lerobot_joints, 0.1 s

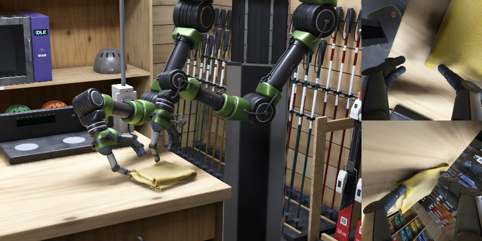R joints 20 31 78 32 -100 -160, 596 -272 942, -33 68 -65, -83 12 54, 66, tips 0 -42 145, 12 41 146, -12 41 146. L joints -49 31 87 -15 -88 -154, 482 -210 944, -11 3 -99, 94 -33 -12, 66, tips 0 42 146, 12 -41 147, -12 -41 147. Torso joints 608. Camera 2268 364 1561, -93 -27 -26, -28 96 0
{"right_j1.pos": 20.2, "right_j2.pos": 31.2, "right_j3.pos": 78.4, "right_j4.pos": 31.9, "right_j5.pos": -100.1, "right_j6.pos": -160.1, "right_grip.pos": 52, "right_thumb_x.pos": 0.0, "right_thumb_y.pos": -41.9, "right_thumb_z.pos": 145.5, "right_index_x.pos": 11.5, "right_index_y.pos": 40.7, "right_index_z.pos": 146.2, "right_middle_x.pos": -11.5, "right_middle_y.pos": 40.8, "right_middle_z.pos": 146.4, "left_j1.pos": -49.1, "left_j2.pos": 31.1, "left_j3.pos": 86.9, "left_j4.pos": -15.4, "left_j5.pos": -88.1, "left_j6.pos": -153.7, "left_grip.pos": 52, "left_thumb_x.pos": 0.0, "left_thumb_y.pos": 42.2, "left_thumb_z.pos": 145.7, "left_index_x.pos": 11.5, "left_index_y.pos": -41.2, "left_index_z.pos": 146.6, "left_middle_x.pos": -11.5, "left_middle_y.pos": -40.9, "left_middle_z.pos": 146.8, "t1.pos": 608.0}

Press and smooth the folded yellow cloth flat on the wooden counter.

{"right_j1.pos": 20.0, "right_j2.pos": 31.3, "right_j3.pos": 78.0, "right_j4.pos": 31.6, "right_j5.pos": -100.1, "right_j6.pos": -160.0, "right_grip.pos": 54, "right_thumb_x.pos": 0.0, "right_thumb_y.pos": -43.3, "right_thumb_z.pos": 145.6, "right_index_x.pos": 11.5, "right_index_y.pos": 41.0, "right_index_z.pos": 146.2, "right_middle_x.pos": -11.5, "right_middle_y.pos": 41.3, "right_middle_z.pos": 146.3, "left_j1.pos": -52.8, "left_j2.pos": 29.8, "left_j3.pos": 84.8, "left_j4.pos": -22.9, "left_j5.pos": -84.9, "left_j6.pos": -153.5, "left_grip.pos": 52, "left_thumb_x.pos": 0.0, "left_thumb_y.pos": 42.3, "left_thumb_z.pos": 144.9, "left_index_x.pos": 11.5, "left_index_y.pos": -40.6, "left_index_z.pos": 146.6, "left_middle_x.pos": -11.5, "left_middle_y.pos": -40.6, "left_middle_z.pos": 146.7, "t1.pos": 607.9}
